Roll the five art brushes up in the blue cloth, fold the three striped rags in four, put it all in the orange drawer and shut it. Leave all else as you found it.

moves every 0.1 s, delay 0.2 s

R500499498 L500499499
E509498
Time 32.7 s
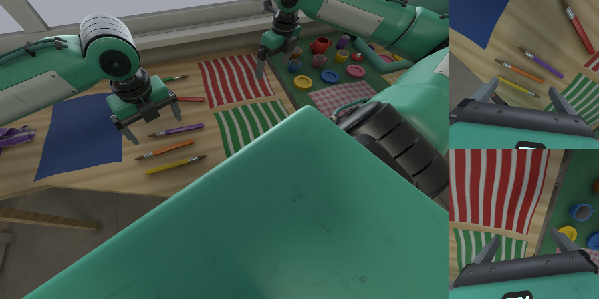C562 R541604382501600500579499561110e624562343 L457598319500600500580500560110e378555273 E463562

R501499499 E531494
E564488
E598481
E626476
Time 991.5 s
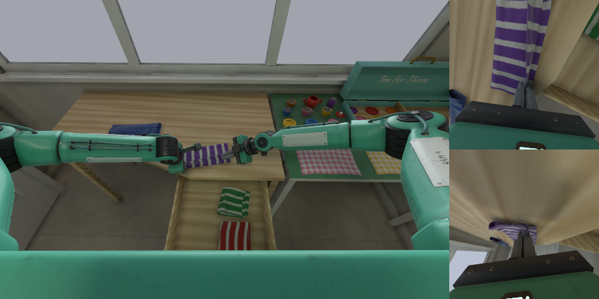C552 R498662366426565514515537408002e611577324 L455663359500593538515537408002e374578311 E500552

L499500500
hold
hold
hold
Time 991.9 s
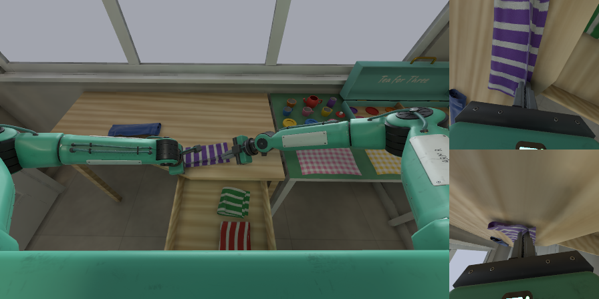C552 R498662366426565515515538409002e611577324 L455663359500592538515538409002e374578310 E500552

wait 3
R501499499500500500510 L501499499500500500510
R501499499500500500506 L501499499500500500506
R500499498500500500509 L501499499500500500504
L500499498
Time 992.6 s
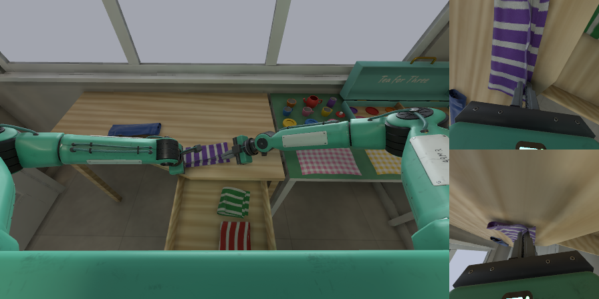C552 R498662366426565514515537409002e611577324 L455663359500593538515538409011e374578310 E500552

R500499497500500500514 L500499498500500500505
L500499498
R501499496 L501499497
R501498495 L501498495
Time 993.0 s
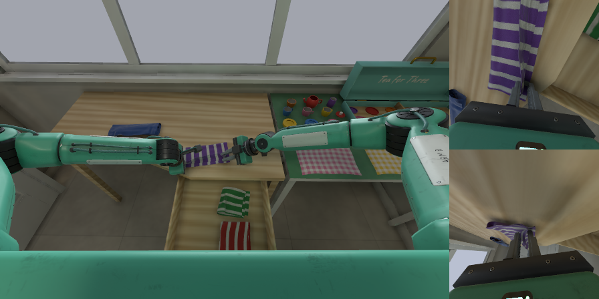C552 R498662366426565514515537408016e611577324 L455663359500593538515537408016e374578310 E500552

R501498493 L501498493
R501497492 L502497491
R501496489500500500503 L502496489500500500503
R501495489 L502496489
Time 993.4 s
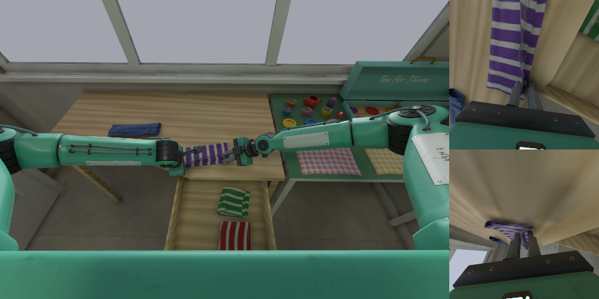C552 R499662363426565514515537408016e611575324 L456663356500593538515537409016e373578310 E500552

R502495489 L502496489
R502495489 L501495489
R503493490 L500493490499500500500
R505491491498501499500 L500491491498500500500
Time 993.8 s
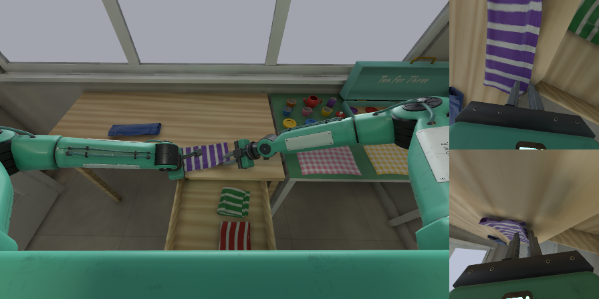C552 R500660359426565514515537408019e611569325 L457661351500593538515537408019e372578309 E500552

R508488492496501497504 L499488493496500500504e498490501
R510485492494501497500 L498485493494500499500e497486501
R512484492493500497500 L497484493492500499505
R513484492492501497500 L497484493491500499500
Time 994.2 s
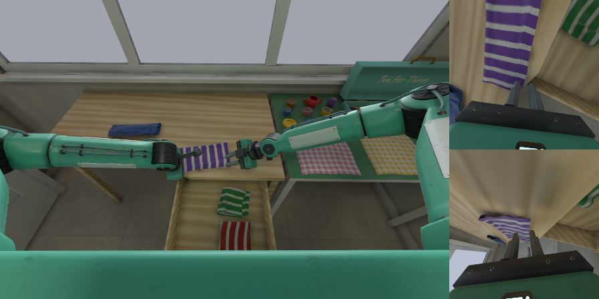C552 R503655356428569511515531406023e613561326 L456656348501595531515531406025e371574309 E500552

R512485493493501497503 L498485495493500499500
R508489495495500497500 L498489496495500499500
R505494497497500498500 L499494497496500500500
L499497499498500500500
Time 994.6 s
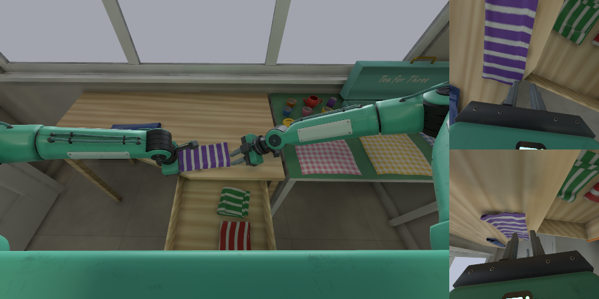C552 R507650354431572505516522404026e618558323 L455651347502597522516522404025e369570308 E500552

hold
hold
hold
R500498500501498498500 L498496500500500500503
R500498501503495496500 L495492501499501499500
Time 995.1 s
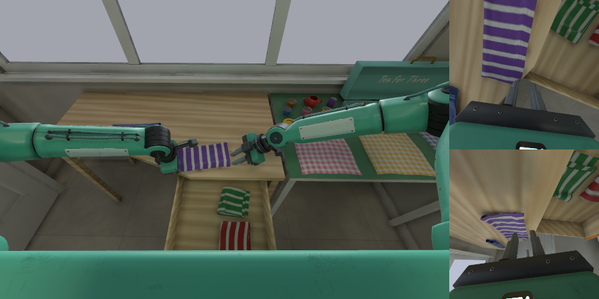C552 R508650354431573505516521404026e618558322 L455650347502598521516521403025e369570308 E500552

R500498503504493494500 L492488503498501499500
R501498503505492493500 L489486505498501499500
R501498504506491492500 L487485506498501499500
R501498504506489491500e485489508 L486484507498502499500
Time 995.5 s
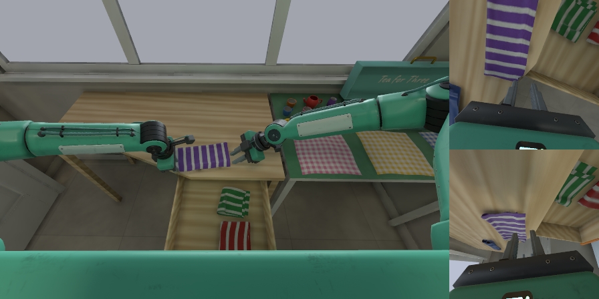C552 R508649355438578503528525407026e615555324 L451646349504598519515518403028e366567306 E500552

R500497505507488491500e482487509 L485484508498502499500
R500497506507487490500e484490508 L484486508498502500503
R501498506507487490500e483491508 L484488509498502500500
R501498506507486490500 L484492509499502500506
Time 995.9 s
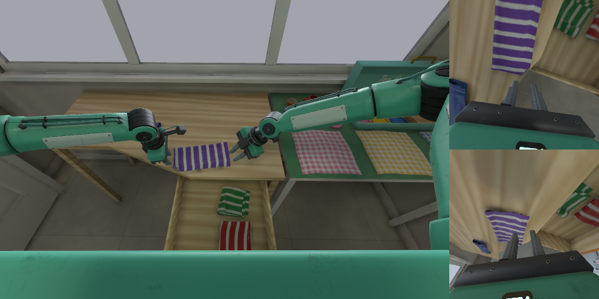C552 R508648357447585501544529415026e609549327 L446640352506599516512515402028e362563302 E500552

R501498505507486490500 L483495510
R501498506507486490500 L481496511500501500505
R501498506506487491500 L481497513500502500500
R500499506505487492500 L478497516500502500504
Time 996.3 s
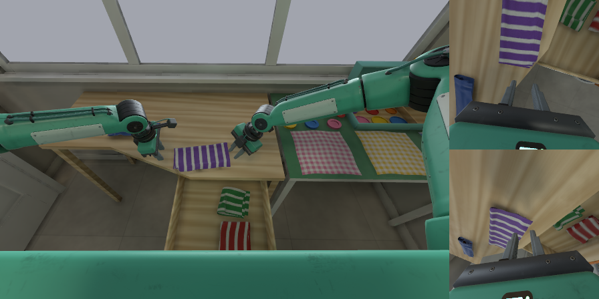C552 R508649360459591500564529429026e602546330 L438638356506599514510514401039e360562298 E500552

R499499506504486493500 L476497518
R498500505504486493500 L475497520500501500505
R498501506504486493500 L473498521501502500500e498497497
R496502506504485493500 L472498522501502501504
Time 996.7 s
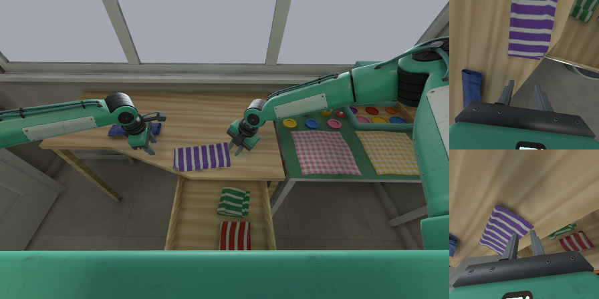C552 R508649363469595499580526445026e597545332 L428638363507599514508513401048e357562295 E500552

R495502507503484493500 L472497522
R494503507503484492500 L472498523500501500505
R493504508504484493500e476502506 L472498523500502500500
R492505507504484493500 L472498523500502500505
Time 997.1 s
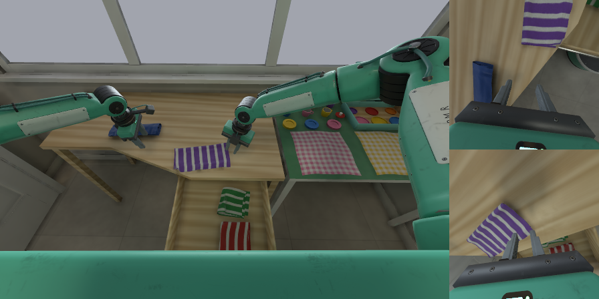C552 R506651366479598498592519466026e589546334 L416638373507599514506514401057e357561294 E500552

R492504506503485493500 L473497522
R492504506502486494500 L474497521501501501504e504498506
R493506506502487494500 L476498520501502501500e505497507
R494507505502487495500 L478498519501502500505
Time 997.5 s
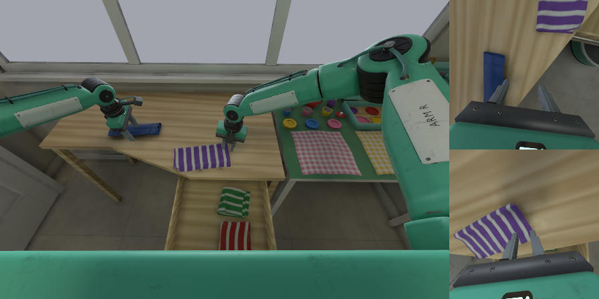C552 R502653370489599499599510490026e580546336 L403636383507599514503514401066e358561295 E500552

R494506504502489495500 L480498517500501500500
R495506504501491496500 L481499515500500501504
R495507503501492496500 L485498513
R497510502500494497500 L489498510500501500505
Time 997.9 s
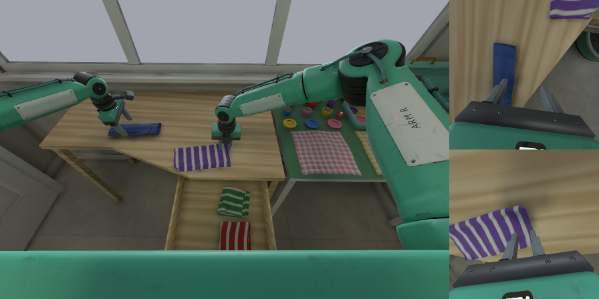C553 R499656372496600500600504506026e573549337 L395637391507599514501514401075e359561297 E500552

R498510501500495497500 L492498507
R499507502500497498500 L495498504
R499504500501498499500
hold
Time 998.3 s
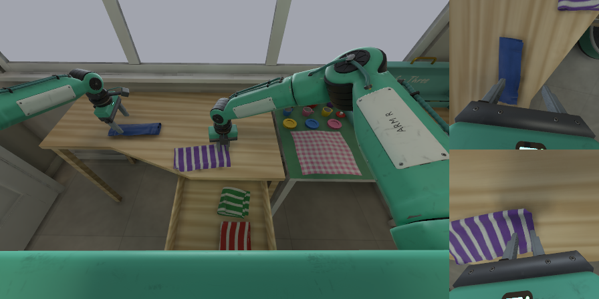C553 R498660373500600500599500512026e569553338 L391636394508599513501513401080e361562299 E500552

hold
L501499499
hold
hold
R502499500
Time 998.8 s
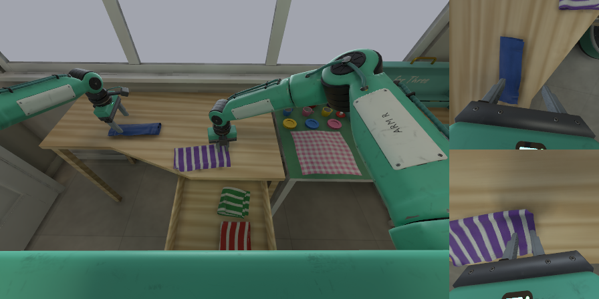C553 R498660373500600500599500513026e568553338 L391636394508599514501514401080e361562299 E500552

hold
hold
hold
L501499498
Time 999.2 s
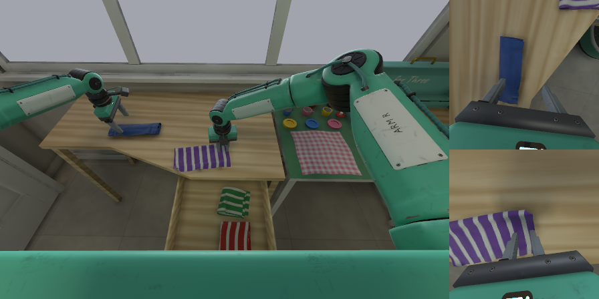C553 R498660373500600500599500513026e568553338 L391636394508599514501514401080e361562299 E500552

R501501499
R500504499500500500503
R500505499
R500505500
R500504500
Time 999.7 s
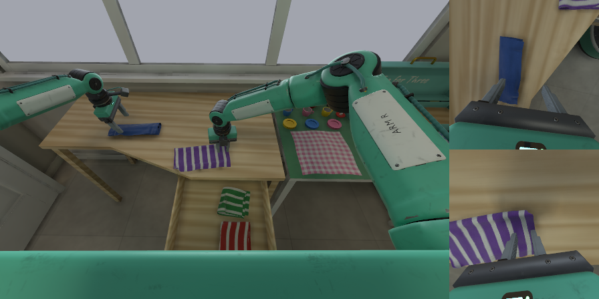C553 R498662373500600500599500512029e568554338 L391637393508599514501514401080e360562299 E500552

R501504499
R501504499
R501504499
R501503499
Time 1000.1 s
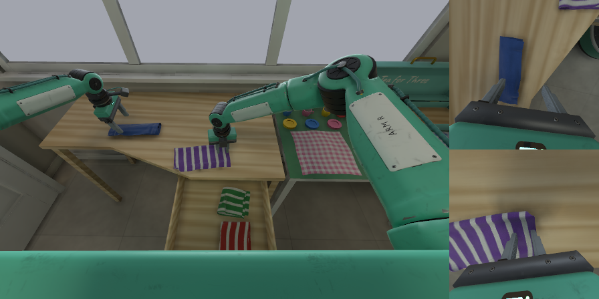C553 R498664373500600500599500512029e567556338 L392637393508599514501514401080e360562299 E500552

R501502499
R501502499
R501502499
hold
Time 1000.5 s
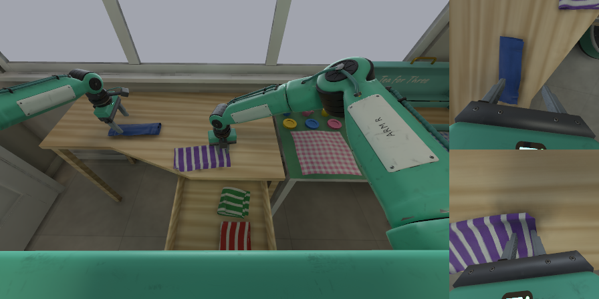C553 R498666373500600500599500512029e567557338 L392637393508599514501514401080e360562299 E500552

R500500499
R500500499
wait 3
R501501499
hold
R501501499
R501502499
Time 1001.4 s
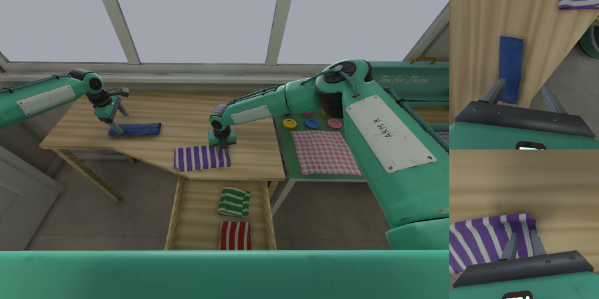C552 R498666373500600500599500512029e567558338 L391637394508599514501514401080e360562299 E500552

hold
hold
hold
R501502499500500500492
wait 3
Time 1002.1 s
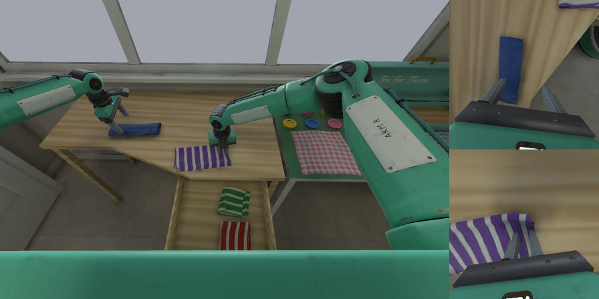C552 R498666373500600500599500512022e567558338 L391637394508599514501514401080e360562299 E500552

R501502499500500501492
hold
R501502499500500500494
hold
hold
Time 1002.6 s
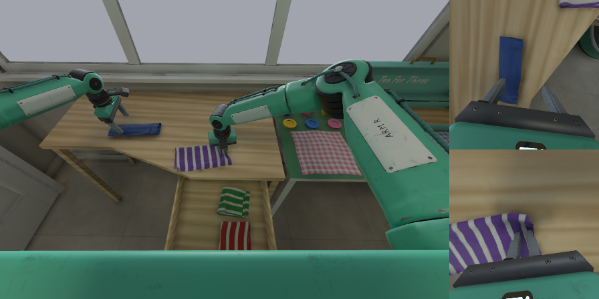C552 R498666373500600500599500512009e567558338 L391637394508599514501514401080e360562299 E500552

hold
R500502499500500501495
R500502498500500501495
hold
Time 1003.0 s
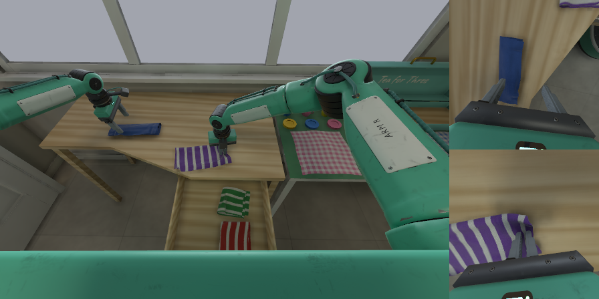C552 R498666373500600500599500512002e567558338 L391637394508599514501514401080e360562299 E500552

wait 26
R501503499
hold
R501502498
hold
hold
hold
hold
hold
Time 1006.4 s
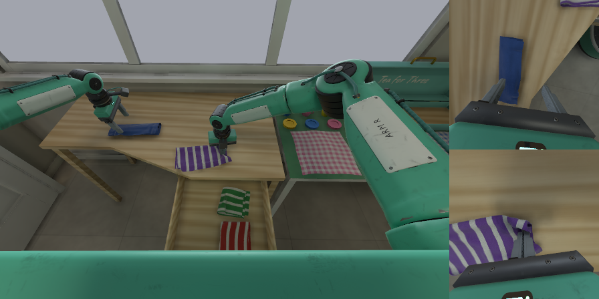C552 R498666373500600500599500512002e567558338 L391637394508599514501514401080e360562299 E500552

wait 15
R500500498
R500498498
R499494498
R499490499 L501498499
R499488499500499500500
R499488499
R499489499
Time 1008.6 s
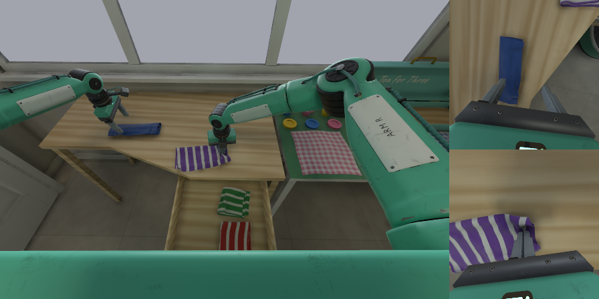C553 R497663373500600500599500513002e568556338 L392636393508599514501514401080e360562299 E500552

R499490499
R500492498
R500494499
hold
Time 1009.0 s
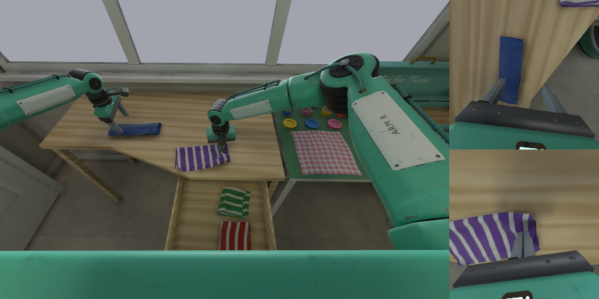C553 R496660373500600500599500513002e568554338 L392636393508599514501514401080e360562299 E500552

hold
R501499499
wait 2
R501501499
R502504499
R502506499
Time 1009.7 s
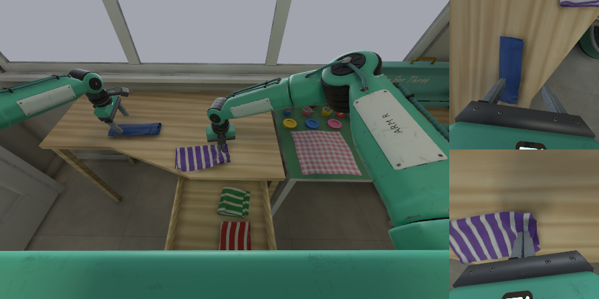C553 R496659373500600500599500513002e568554338 L392636393508599514501514401080e360562299 E500552

R503507499
R503508499
R503509499e496505500
R503508499500501499500e494505500
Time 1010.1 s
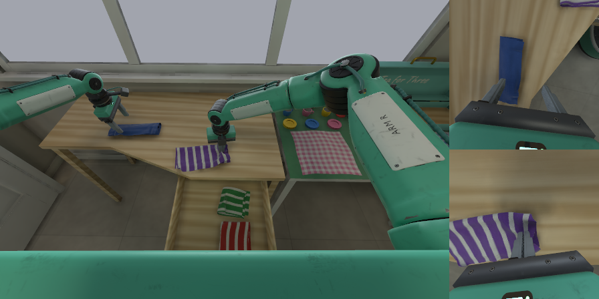C553 R497662373500600500599500513002e568556338 L392636393508599514501514401080e360562299 E500552

R502506499
R502505499
R502503499501500501508
hold
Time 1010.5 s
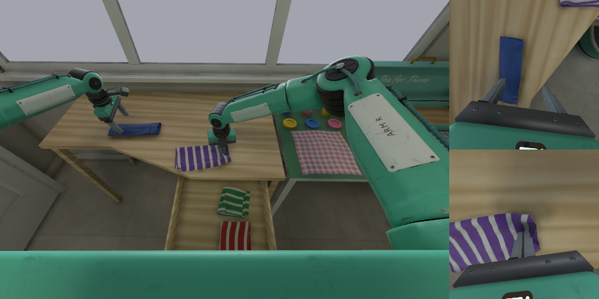C553 R498665373501600500599499512002e567557338 L392636393508599514501514401080e360562299 E500552

R501499499500500500500
hold
R500499499500500500510
R501499499
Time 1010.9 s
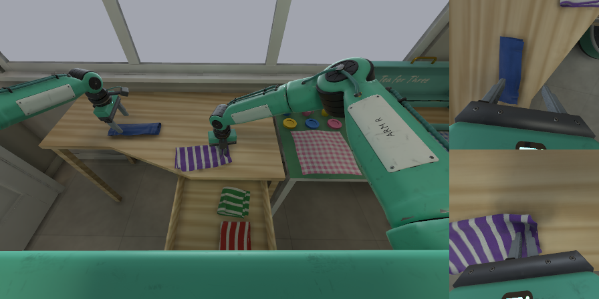C553 R498666373500600500599500513010e567557338 L392636393508599514501514401080e360562299 E500552

R501499499500500500510
hold
hold
hold
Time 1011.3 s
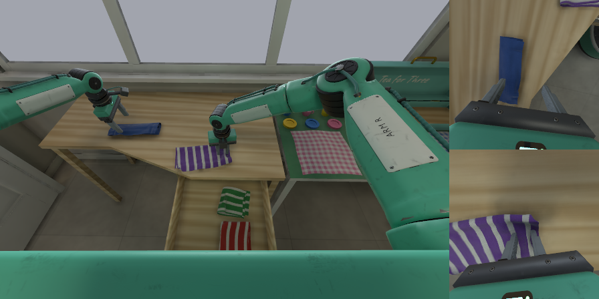C553 R498666373500600500599500513030e567557338 L391636393508599514501514401080e360562299 E500552

R501497499
R501494499
R501491499
R501490499500500500503
R501489499500500500503
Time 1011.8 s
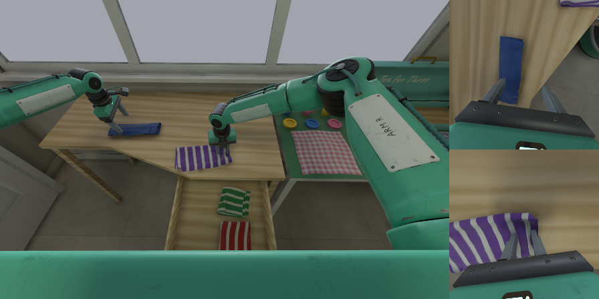C553 R498664373501600500599500513030e567556338 L392636393508599514501514401080e360562299 E500552

R501489499
R502488496501498501500
R504487494502496501500
R508485490503493501500
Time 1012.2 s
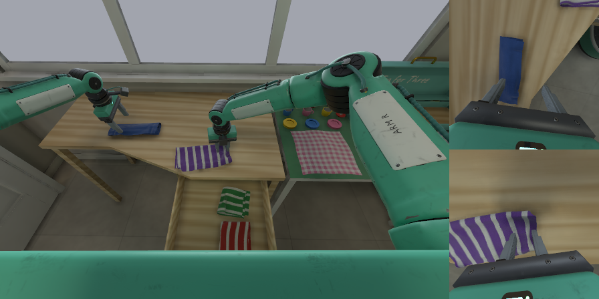C553 R498659372500600501599500514033e569553338 L392636393508599514501514401080e360562299 E500552

R510485487504491501504e512482498
R512484485505489501500
R512485484505488501500
R512487483504488501500e522492496
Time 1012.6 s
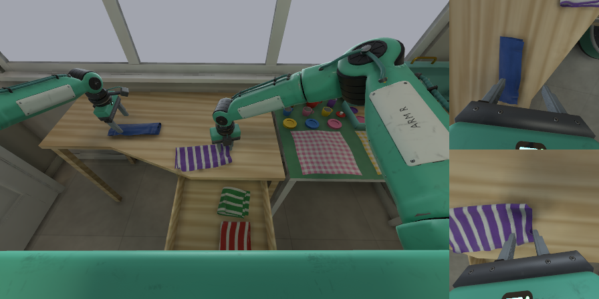C553 R502653367498600507596500528037e575546337 L391636393508599514501514401080e360562299 E500552

R511488485504489501503e525501496
R509491489503491501500
R506494492502494501500
hold
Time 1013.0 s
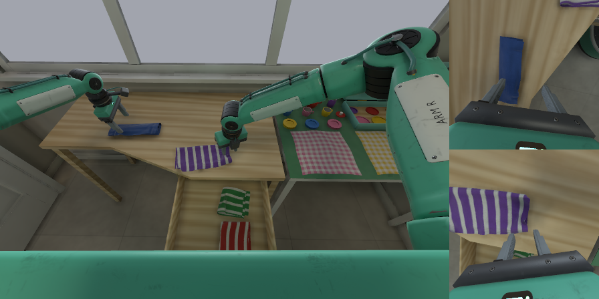C552 R506649362495599512591500541040e584543335 L391636394508599514501514401080e360562299 E500552

R501498497
R501499499
hold
R501499499501499500500
R501498497501497498500 L505499498500502500500
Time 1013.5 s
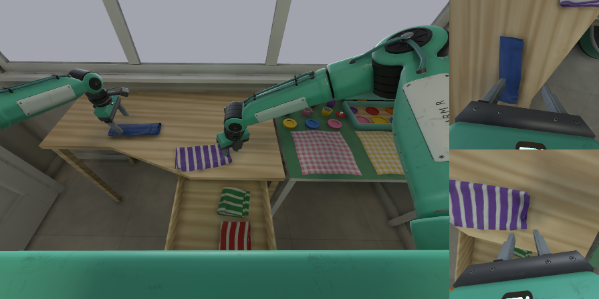C553 R506648361494599512591500543040e585542335 L391636394508599514501514401080e360562299 E500552

R501498495502494497500 L509499496499504500497
R501497492502491496500 L513499494498506501500
R501497490503489495497 L515499493498507501500
R501496489504487493500 L518500492498508500500
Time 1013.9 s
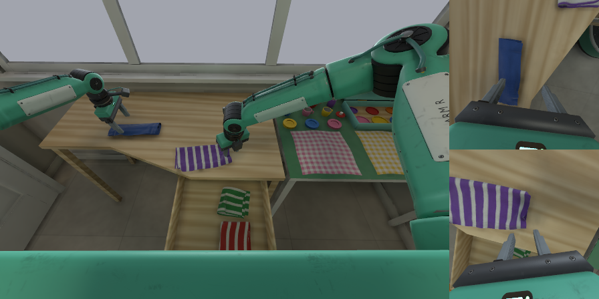C553 R506648360496599514588497548040e584541335 L394637393508599512497513401077e361562299 E500552

R501496489505486493500 L519501492498510500500
R501495488505485492500 L522501491497511500500
R501496487506485492500 L523501490497511501497e509498511
R501496487506485492500e488495501 L525501490497512501500
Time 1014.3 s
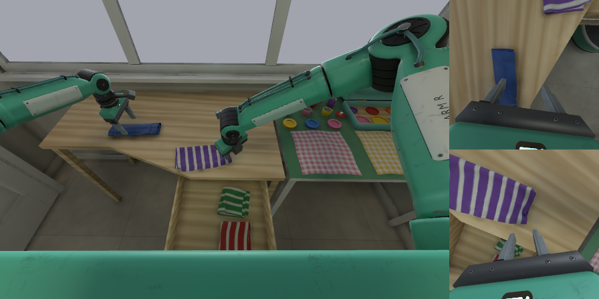C552 R507646356502598520576486563037e580537335 L401637390509599508484510402077e362563301 E500552

R501496487507485491500e488497501 L526501490497512500500
R501498487507486491500e491504502 L526502489497512500500
R501497488507487492500e493506502 L526501489497513500500
R501498488507488493500e492506502 L527502489497513500500
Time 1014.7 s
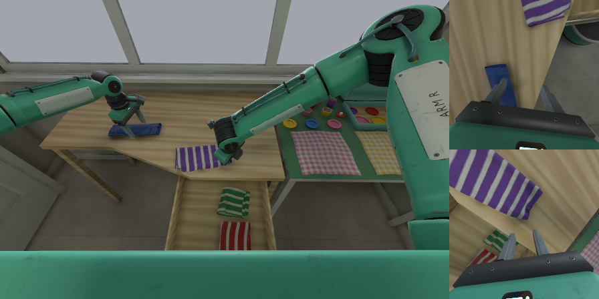C552 R507645351508595530558471576037e575535335 L411639386509600502468505405074e365562304 E500552

R501498490508490493500e486500501 L527502489498513500497
R499499490508491493500e480498501 L527502489498513501500
R498500491509492494500e479499501 L525502490499513501500
R496500492509493494500e477500501 L524502491499512500500
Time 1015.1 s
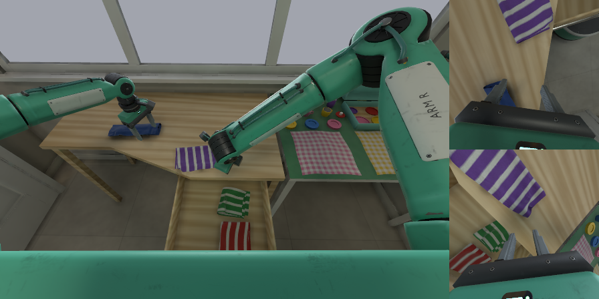C552 R507645347512590542542457580037e570536336 L422640382509600497450502413071e368563308 E500552

R494501492510493494500e474502501 L524503491499511500500
R492500492511493494500e470505500 L523503491499511500500
R491501492512493495500e475512501 L524504491500511500497
R490502493512492495500e476516501 L526505491501512500500
